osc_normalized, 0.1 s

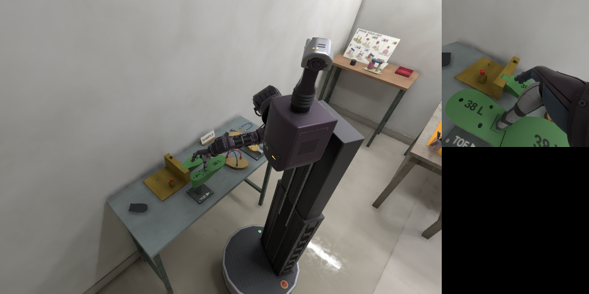R 315 -329 960, 32 16 -93, 46 -89 0, 81, tips 13 -12 103, 20 87 105, 5 90 106, -8 33 56, -18 33 50. Base. Camera 495 529 1939, -24 -68 -70, -95 31 2

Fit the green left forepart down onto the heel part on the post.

[-0.003, 0.000, -0.017, 0.000, 0.000, 0.000, -1.00, 0.000, 0.000, 0.000, 0.000, 0.000, 0.000, 0.000, 0.000, 0.000, 0.000, 0.000, 0.000, 0.000, 0.000, 0.000, 0.000, 0.000, 0.000]
